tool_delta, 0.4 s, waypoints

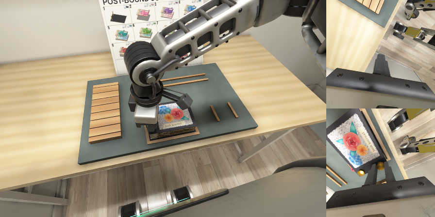R -34 373 215, 0 100 0, -7 0 -100, 21. L -324 247 87, 0 100 0, 46 0 -89, 0. Base. Head -15 54. Camera 1247, 0 81 58, 100 0 0

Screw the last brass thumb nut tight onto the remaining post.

R501500504500500501479 L500500500 B500500500 E501500
